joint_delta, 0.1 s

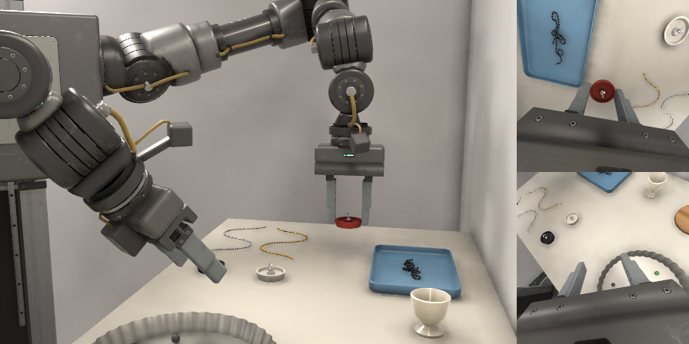R joints 89 1 -93 79 -47 14 -107, 513 172 90, -12 66 -74, 98 17 0, 64. L joints -33 111 22 118 -69 9 87, 381 510 71, 1 -1 -100, -68 -73 0, 44. Torso joints 637. Camera 1077 -75 298, -85 50 -17, 51 86 -1

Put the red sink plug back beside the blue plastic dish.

L626455361465484490405496
